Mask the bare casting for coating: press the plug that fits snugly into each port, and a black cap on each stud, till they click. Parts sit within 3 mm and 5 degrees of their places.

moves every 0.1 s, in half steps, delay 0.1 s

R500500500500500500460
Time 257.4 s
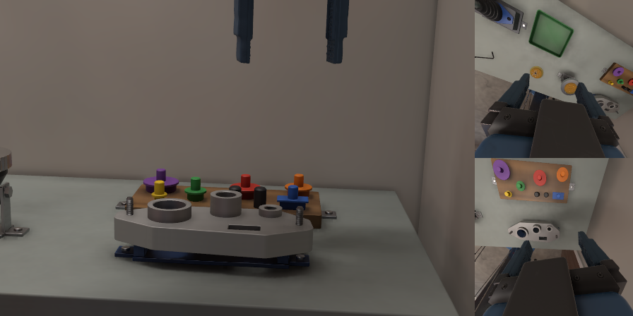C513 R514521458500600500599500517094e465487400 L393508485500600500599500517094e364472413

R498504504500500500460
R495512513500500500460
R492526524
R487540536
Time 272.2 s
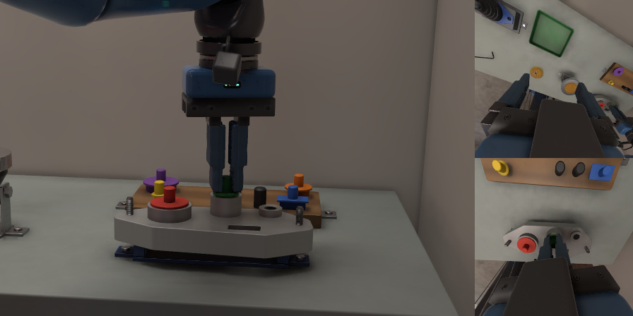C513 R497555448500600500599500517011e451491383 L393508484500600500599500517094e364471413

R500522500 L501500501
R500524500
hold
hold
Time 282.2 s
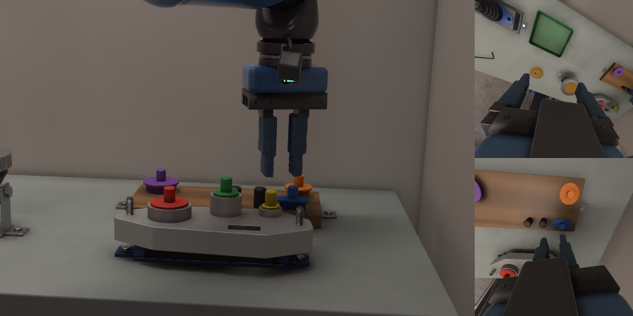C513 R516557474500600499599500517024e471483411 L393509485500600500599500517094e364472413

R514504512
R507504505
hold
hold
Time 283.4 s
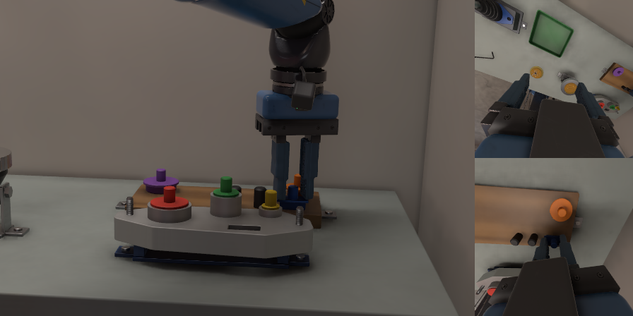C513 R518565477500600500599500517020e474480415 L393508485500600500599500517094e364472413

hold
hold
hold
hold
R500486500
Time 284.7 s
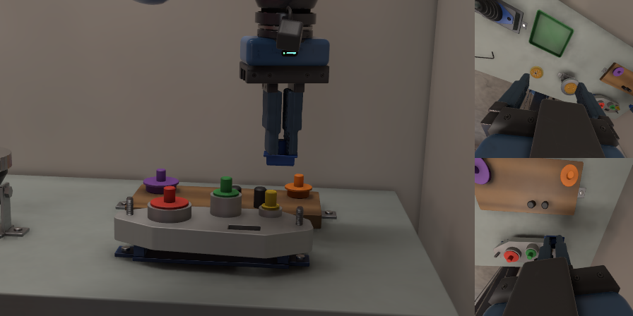C513 R511546458500600500599500517011e461489395 L393508485500600500599500517094e364472413

R467484414
R466504415
R468526421
R479542444
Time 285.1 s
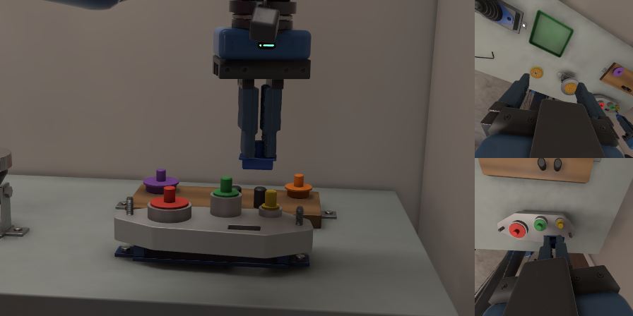C513 R504546439500600500599500517011e449491381 L393508485500600500599500517094e364472413

R487548471
R496540490
R500526497
hold
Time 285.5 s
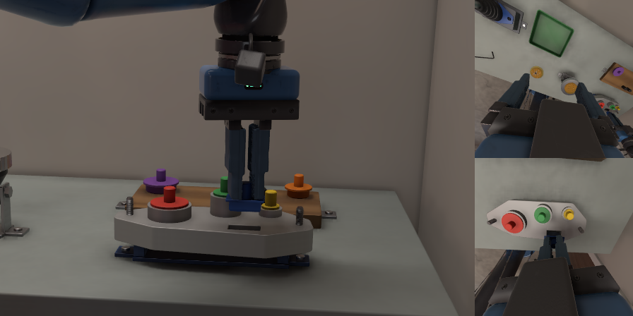C513 R502555435500600500599500517011e447491378 L393508485500600500599500517094e364472413

R499502499
hold
hold
R500506500
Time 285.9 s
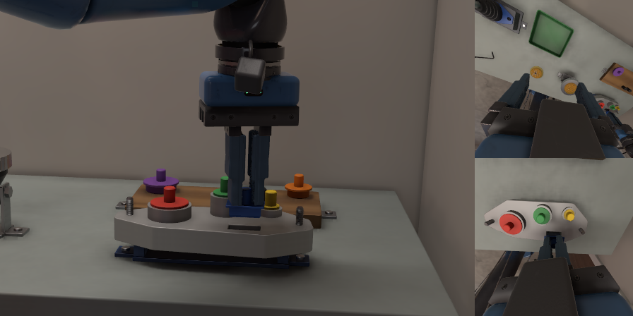C513 R502555435500600500599500517011e447491378 L393508485500600500599500517094e364472413

R500514500
R500514500
R501512501
R500516500
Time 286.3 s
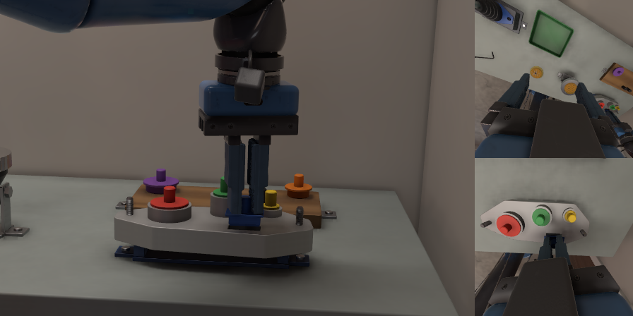C513 R502558435500600500599500517011e447491378 L393508485500600500599500517094e364472413

R499518499
R500518500
R500518500
R500520500
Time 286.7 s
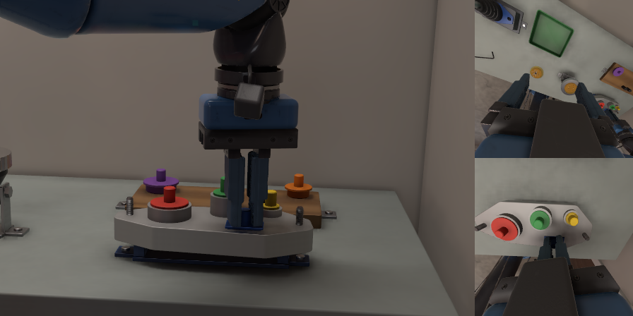C513 R502561435500600500599500517011e447491379 L393508484500600500599500517094e364471413

R500522500
R500522500
hold
hold
R499512499
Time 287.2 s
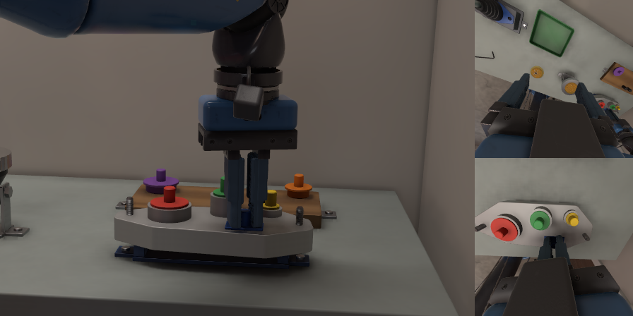C513 R502561435500600500599500517011e448491379 L392508484500600500599500517094e364472413

R499502499
R499498499
R499494499
hold
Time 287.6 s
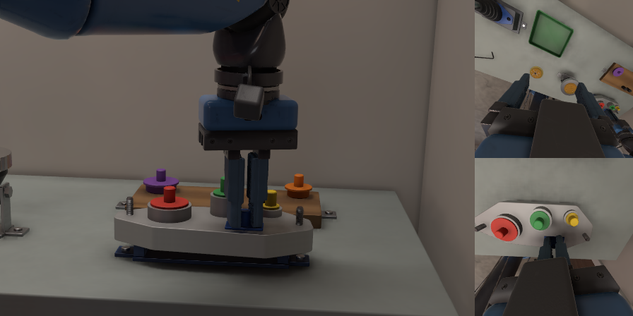C513 R502561435500600500599500517011e447491378 L393509485500600500599500517094e364472414

hold
R500496500500500500513
hold
R500498500
hold
R500496500
R500490500
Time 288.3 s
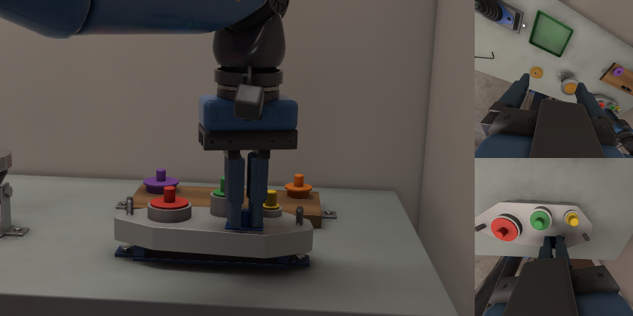C513 R502561435500600500599500517011e447491378 L393508485500600500599500517094e364472413

R500474500500494500500
R499460501500486500500
R501448518500478500500
R504444540500472500500
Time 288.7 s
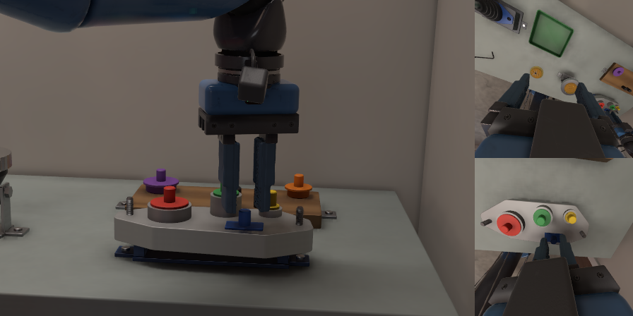C513 R502554436500600500597500524024e448491379 L393508485500600500599500517094e364472413

R511460566499468501500
R515484584499466501500
R514506593500466500500
R513518591501466501500
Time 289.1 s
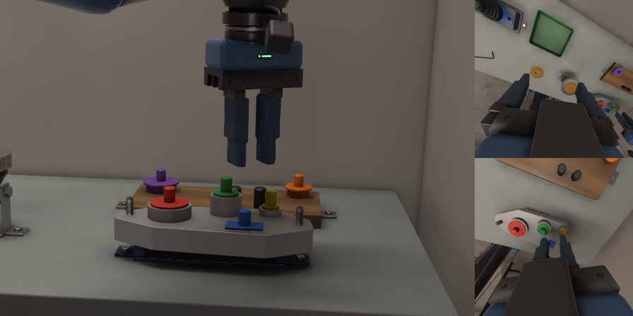C513 R504548452500600500588500548024e457490391 L393508485500600500599500517094e364472413

R513526588501466501500
R512532584501468499500
R508532568501472499500
R506530551503478500500
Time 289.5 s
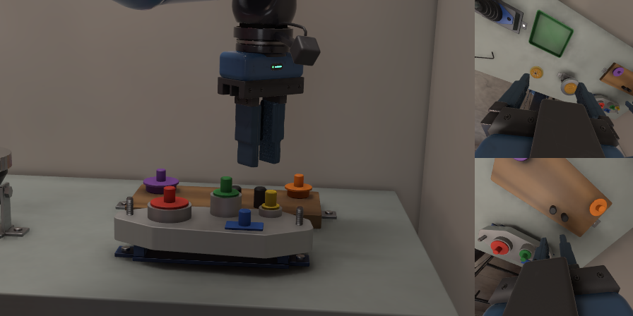C513 R507554471500600499573500568024e465486406 L393508485500600500599500517094e364472413

R506524533501486501500
R504516516500492500500
R501506504501496499500
R500500500
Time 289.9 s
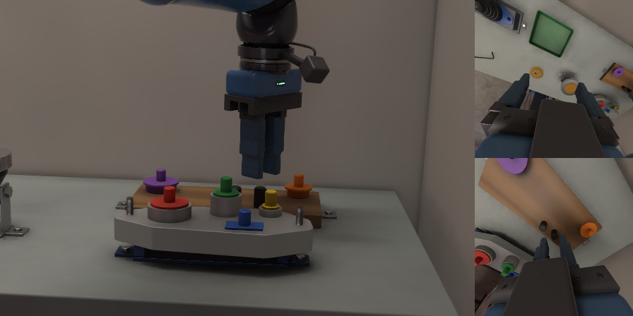C513 R508559478500600499566501575024e467484411 L393509485500600500599500517094e364472413

hold
hold
R500514500
R500528500
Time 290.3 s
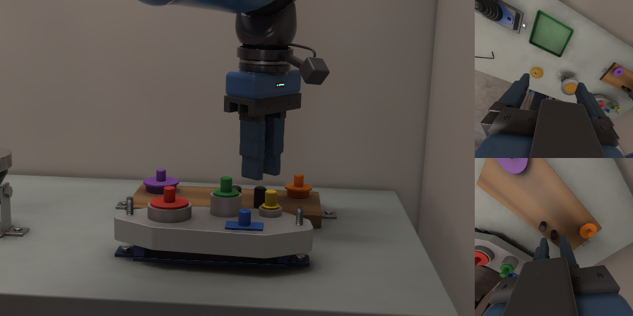C513 R508559478500600500566500575024e468484411 L393508485500600500599500517094e364472413

R500530500
R500526500500500500475
R500516500
hold
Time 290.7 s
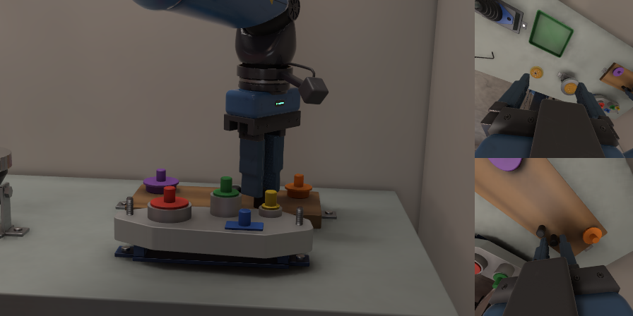C513 R508566478500600500566500575024e469483413 L393508485500600500599500517094e364472413

hold
hold
hold
R502490496500504500500
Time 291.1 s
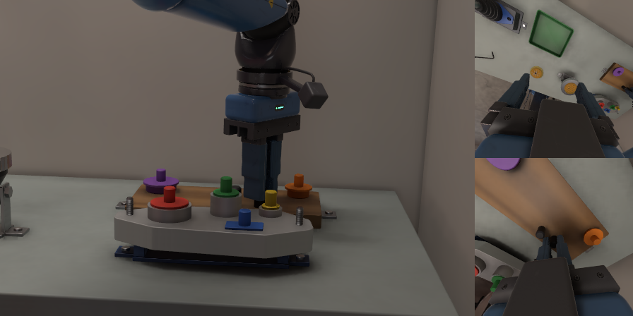C513 R508566478500600500566500575015e469483412 L393508485500600500599500517094e364472413

R502478490500510500500
R505466476500518500500
R507458461500526500500
R513456443500530500500
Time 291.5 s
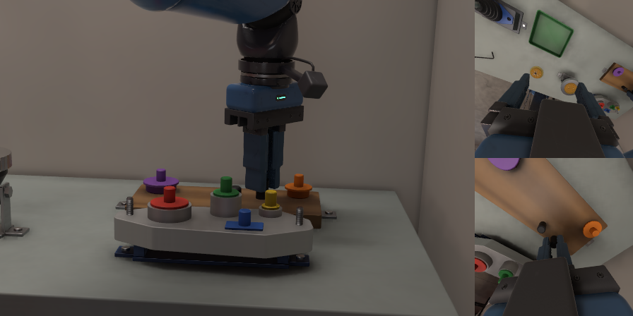C513 R509560474500600500573500568015e466485406 L393509485500600500599500517094e364472413

R516458429499534501500
R516464423499536501500
R518472422500536500500
R519480417499536499500
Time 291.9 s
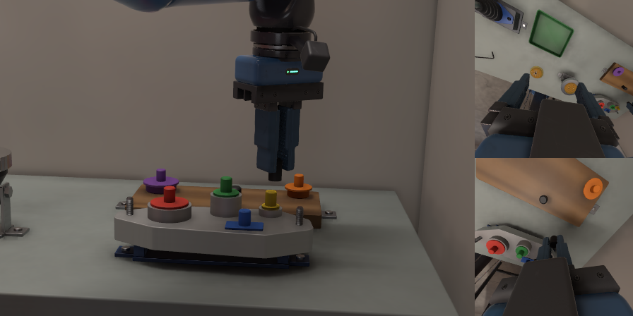C513 R512551459500600501588500547015e461489395 L393508485500600500599500517094e364472413

R518486419497536500500
R515494430499530501500
R512504445500524500500
R509510468499516499500
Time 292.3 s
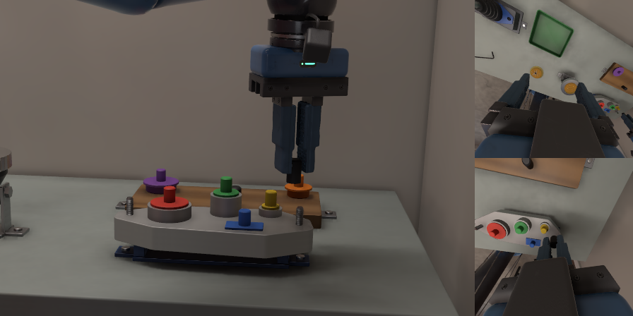C513 R516549442500600501597500523015e457490387 L393508485500600500599500517094e364472413

R503512486499508499500
R502508496500504500500
hold
hold
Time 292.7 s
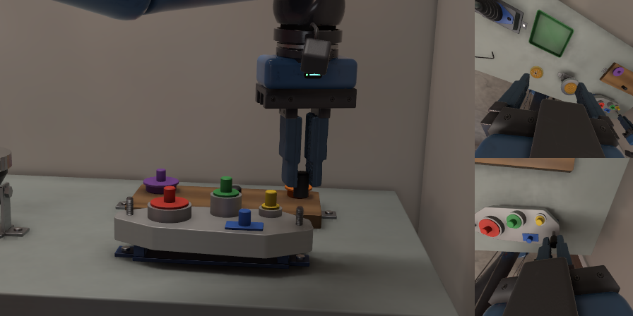C513 R517551439500600500599500517015e456490387 L393508485500600500599500517094e364472413

hold
R499504499
R500510500
R500514500
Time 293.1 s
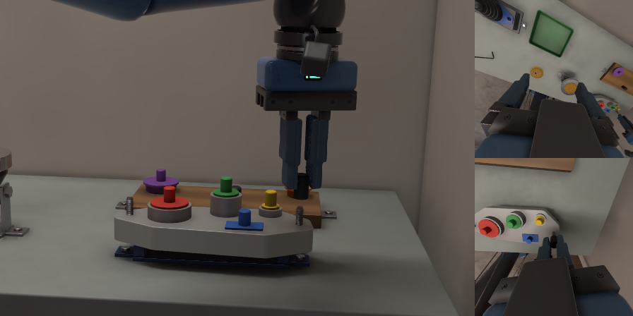C513 R517552439500600500598500517015e456490387 L393508485500600500599500517094e364472413

R500514500
R500518500
R499520499
R500520500
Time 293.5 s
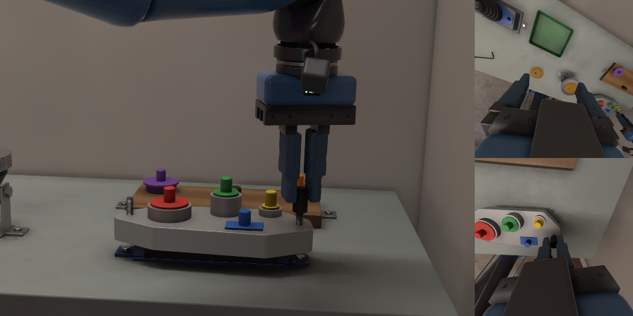C513 R517556439500600500598500517015e457490387 L393508485500600500599500517094e364472413

R500520500
R500516500
R500512500
hold
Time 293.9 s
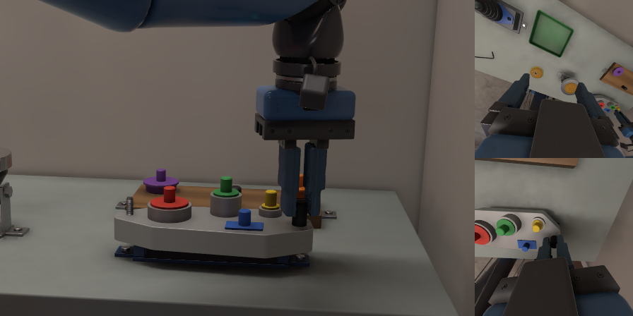C513 R517559439500600500599500517015e457490387 L393508484500600500599500517094e364471413

R500512500
hold
hold
R500506500
R499502499
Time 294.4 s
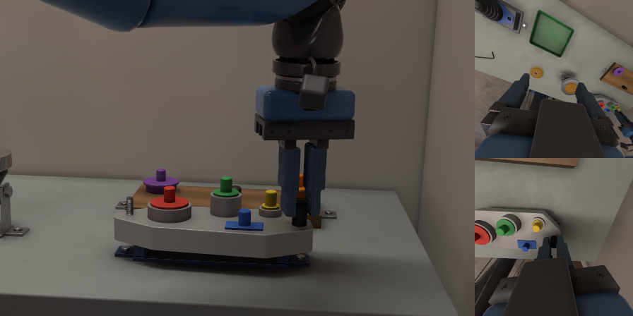C513 R517559439500600500599500517015e457490387 L393508484500600500599500517094e364472413

R499498499
R499494499
hold
hold
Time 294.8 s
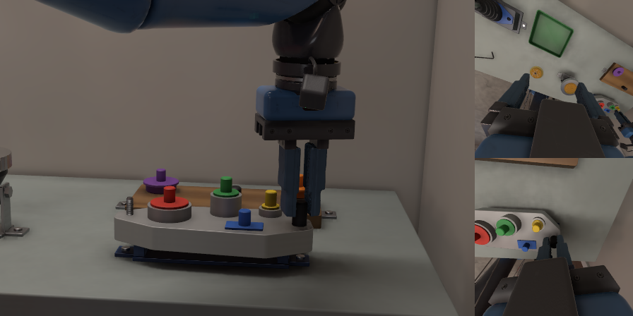C513 R517559439500600500599500517015e457490387 L393509485500600500599500517094e364472414

R500496500500500500510
hold
R500498500
hold
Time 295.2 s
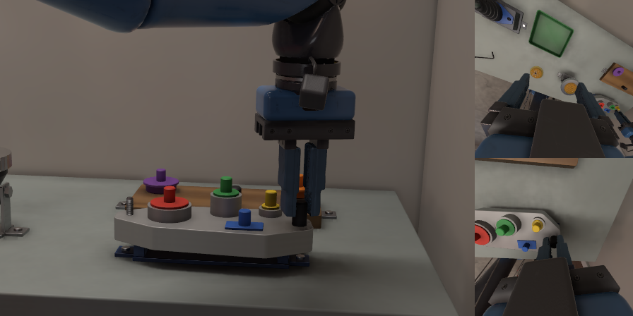C513 R517559439500600500599500517024e457490387 L393508485500600500599500517094e364471413

R499498499
R499492499
R500480500
R497468506500498500500
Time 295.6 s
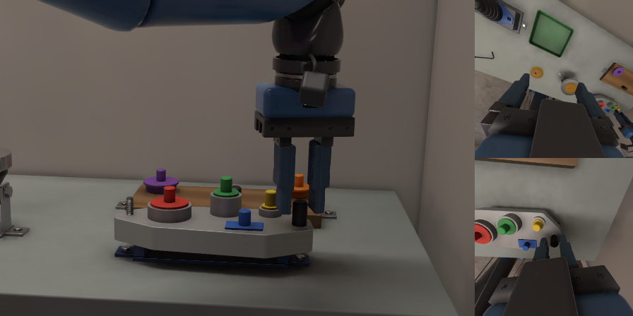C513 R517557439500600500599500517025e457490387 L393508485500600500599500517094e364472413

R487464528500496500500
R478470553500496500500
R471484569500494500500
R468500575499494501500
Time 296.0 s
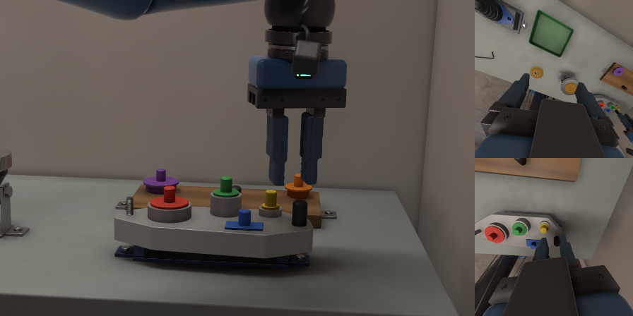C513 R513550447500600500598500520025e458490390 L393508484500600500599500517094e364472413

R468508578500496500500
R467514576501496501500
R465518575501494501500
R467520574500494500500
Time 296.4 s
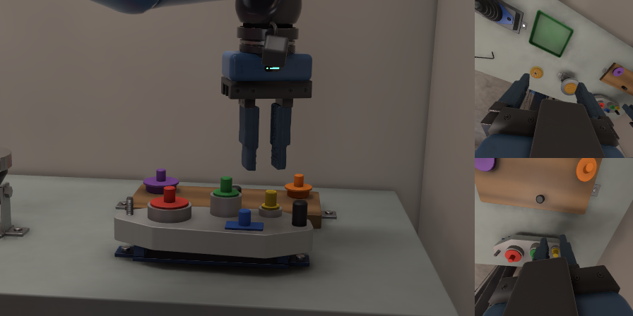C513 R506553464500600500597500524025e462488400 L393508485500600500599500517094e364472413

R473522562500496500500
R481520547
R487516528503498500500
R494510514503498500500
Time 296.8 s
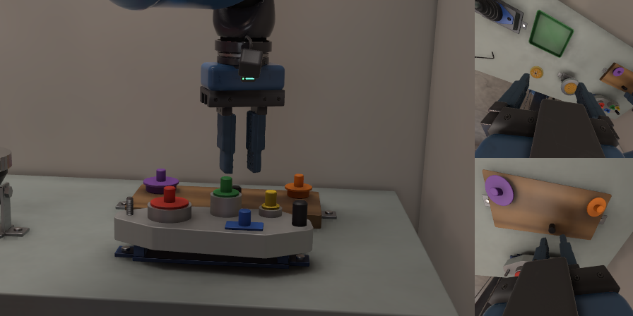C513 R500558477500600499596500527025e463485408 L393509485500600500599500517094e364472413

R497506506
hold
hold
hold
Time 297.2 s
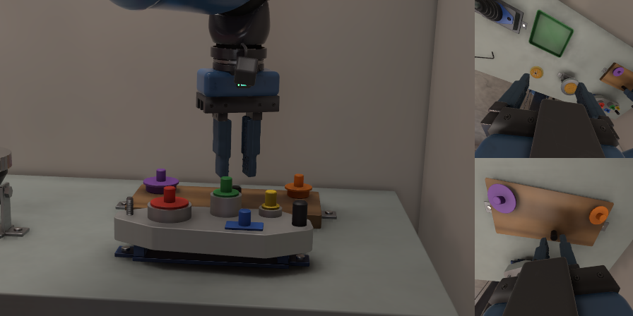C513 R500559478500600500596500527025e464485408 L393508485500600500599500517094e364472413

R501512499
R501526499
R500530500
R500526500500500500475
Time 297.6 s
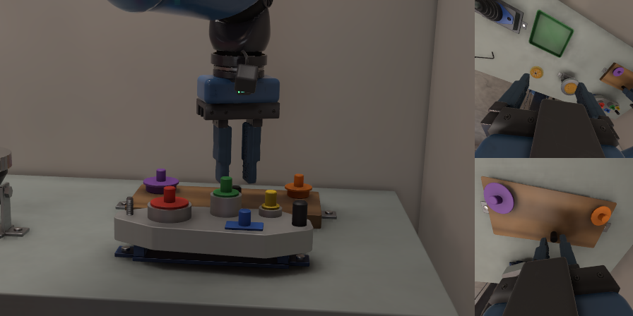C513 R500563478500600500596500527025e464485409 L393508485500600500599500517094e364472413

R500514500
R500504500
R499502499
hold
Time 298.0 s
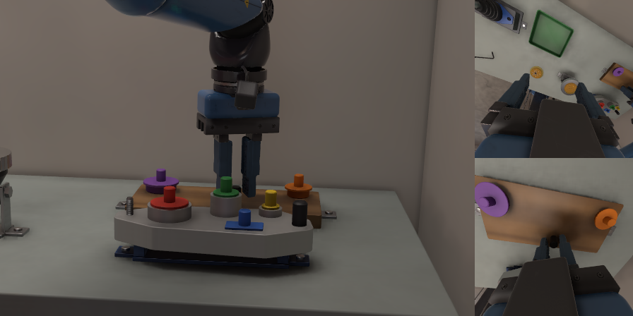C513 R500566478500600500596500527015e465484410 L393508485500600500599500517094e364472413

hold
R496492496500494500500
R491484490500488500500
R482476481500482500500
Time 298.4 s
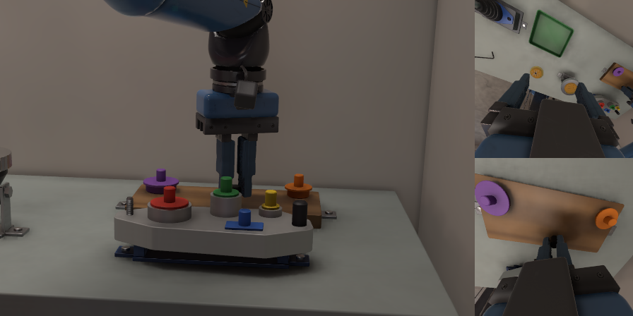C513 R499565477500600500595500530015e463485408 L393509485500600500599500517094e364472413

R473472468500476500500
R464470457500470500500
R457470450500466500500
R454474447500464500500
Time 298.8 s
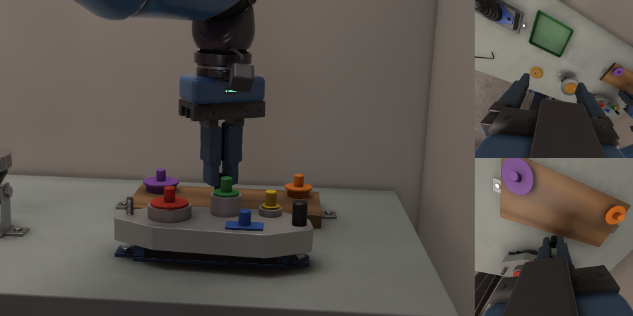C513 R493558470500600500587500549015e457489396 L393508485500600500599500517094e364472413

R453476448499462501500
R453478448499462501500
R454480447500464500500
R453482445500464500500
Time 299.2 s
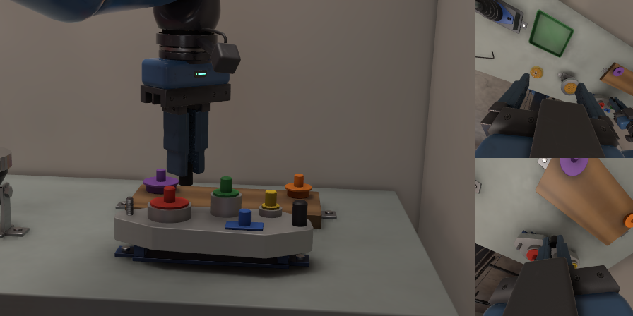C513 R482553458500600500570500572015e450491382 L393508485500600500599500517094e364472413

R451484447499464501500
R460490453499470501500
R469496463500476500500
R480500478500484500500
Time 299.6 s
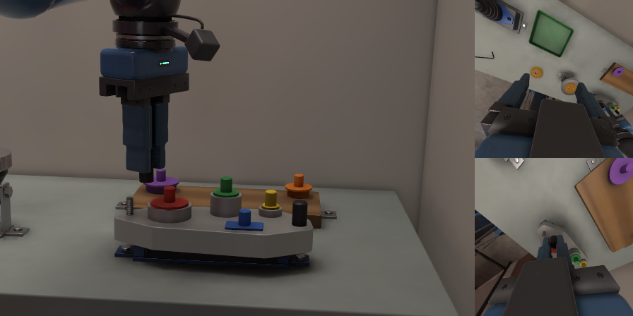C513 R473550447500600500550500587015e445490371 L393508485500600500599500517094e364472413

R489504488500490500500
hold
hold
R500500500
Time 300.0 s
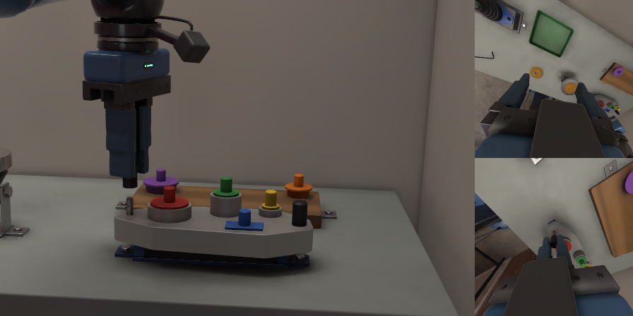C513 R471551444500600500544500590015e445490369 L393508485500600500599500517094e364472413

hold
hold
R500506500
R500512500
R499514501
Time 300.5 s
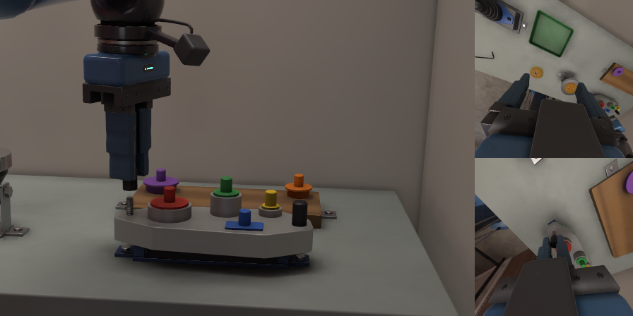C513 R471552444500600500544500590015e445490369 L393508485500600500599500517094e364472413

R500514500
R500516500
R500520500
R500520500
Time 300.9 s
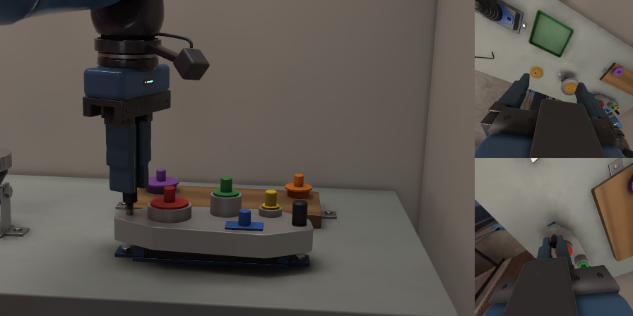C513 R471556445500600500544500590015e445490369 L393508485500600500599500517094e364472413

R500518500
R500516500
R500514500
hold
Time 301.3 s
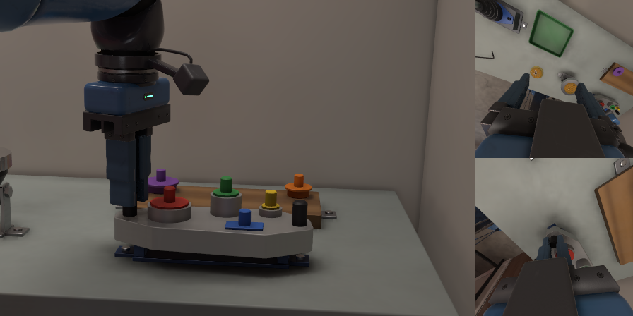C513 R471559445500600500544500590015e445490370 L393508484500600500599500517094e364471413

hold
hold
R500506500
R499502499
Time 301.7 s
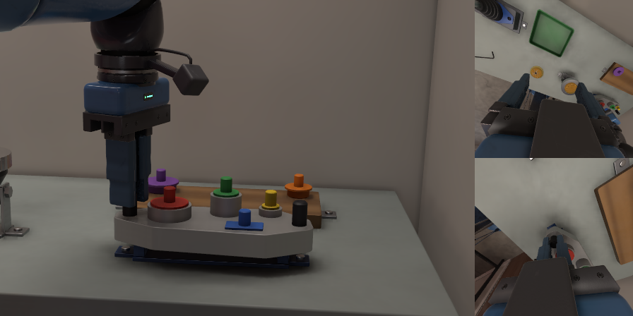C513 R471559445500600500544500590014e445490369 L393508484500600500599500517094e364472413

R499498499
R499494499
hold
hold
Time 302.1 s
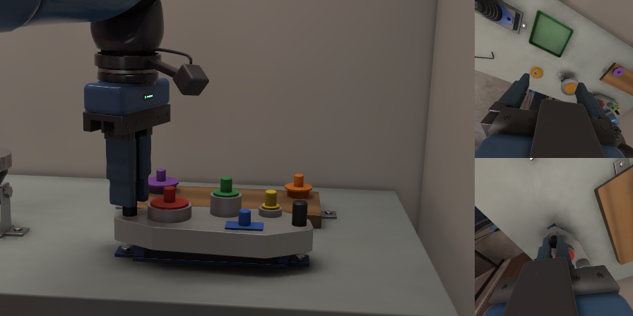C513 R471559445500600500544500590014e445490369 L393509485500600500599500517094e364472414

R500494500500500500510
R500496500
hold
R500498500
R499496499
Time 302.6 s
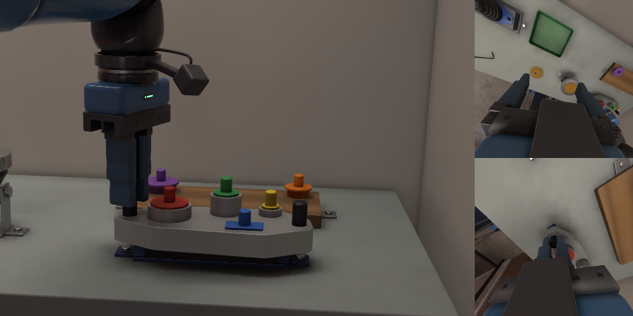C513 R471558445500600500544500590024e445490369 L393508485500600500599500517094e364471413

R499492499
R501478499
R506464495
R513448488
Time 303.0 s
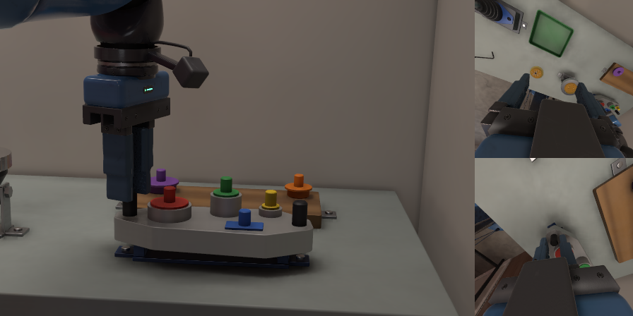C513 R471555444500600500544500590024e445490368 L393508485500600500599500517094e364472413

R525434483
R537432475
R544438468
R544450468
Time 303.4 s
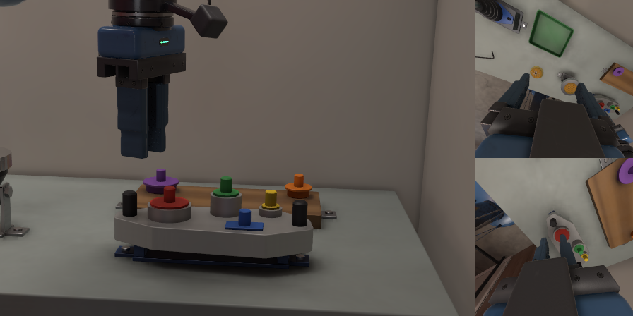C513 R477541440500600501544499590024e443490368 L393508485500600500599500517094e364472413

R537464472
R526478481
R516488488
hold
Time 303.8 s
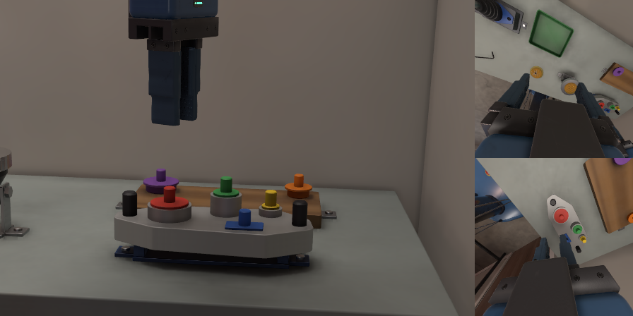C513 R484533435500600500544500590024e441490369 L393508485500600500599500517094e364472413

R501498499
hold
hold
hold
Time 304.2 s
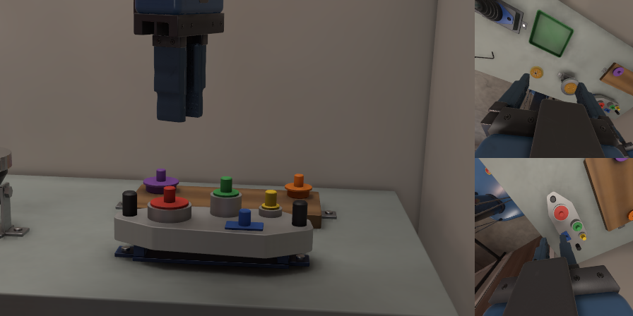C513 R485533434500600500544500590024e441490369 L393508485500600500599500517094e364472413

hold
hold
hold
hold
